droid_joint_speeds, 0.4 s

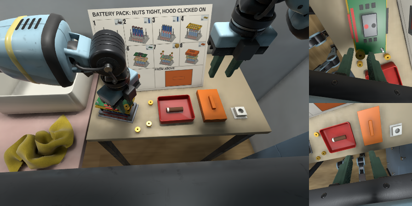R joints 118 45 -76 115 -83 103 70, 447 -193 1021, 1 1 -100, 1 -100 -1, 35. L joints 119 27 -100 112 -92 81 138, 434 78 895, 1 0 -100, 80 -60 1, 29. Torso joints 408. Base. Head -3 58. Camera 182 -4 1299, 53 -3 -84, -5 -100 0

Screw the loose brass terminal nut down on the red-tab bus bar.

[0.01, 0.00, 0.01, 0.00, 0.01, 0.01, 0.00, 0.68, 0.03, -0.01, -0.02, 0.00, 0.02, 0.00, 0.47, 0.90, -0.004, 0.000, 0.000, 0.000, 0.00, 0.00]
